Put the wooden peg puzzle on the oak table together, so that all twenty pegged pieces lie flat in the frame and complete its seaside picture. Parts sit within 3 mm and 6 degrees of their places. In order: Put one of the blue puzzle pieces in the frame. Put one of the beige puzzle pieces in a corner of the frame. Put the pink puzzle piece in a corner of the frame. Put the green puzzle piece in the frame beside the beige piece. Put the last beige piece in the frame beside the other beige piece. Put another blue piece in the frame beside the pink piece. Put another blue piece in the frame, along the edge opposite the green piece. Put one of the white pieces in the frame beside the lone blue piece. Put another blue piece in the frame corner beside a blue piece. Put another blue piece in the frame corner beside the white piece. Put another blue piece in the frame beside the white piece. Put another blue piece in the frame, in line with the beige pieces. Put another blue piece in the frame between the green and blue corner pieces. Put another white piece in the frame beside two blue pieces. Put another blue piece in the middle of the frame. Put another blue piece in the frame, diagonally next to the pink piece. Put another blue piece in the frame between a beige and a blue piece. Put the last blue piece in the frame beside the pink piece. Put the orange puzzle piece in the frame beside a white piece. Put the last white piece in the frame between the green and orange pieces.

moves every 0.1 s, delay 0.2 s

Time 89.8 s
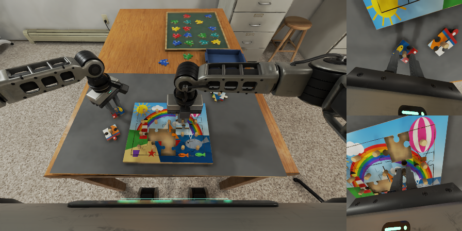C557 R508618319500600500600500499010e577551300 L440620335500600500451500413026e392550284 E500557

R500504500 L500504500
hold
hold
hold
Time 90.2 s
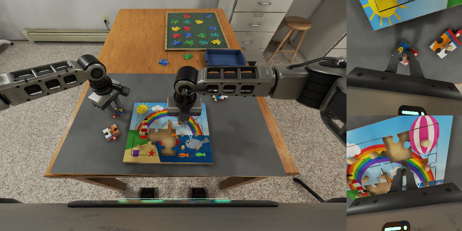C557 R508621319500600500600500499010e577552300 L440623335500600500451500413026e392551284 E500557

R500500500500500500516 L500500500500500500474
hold
hold
hold
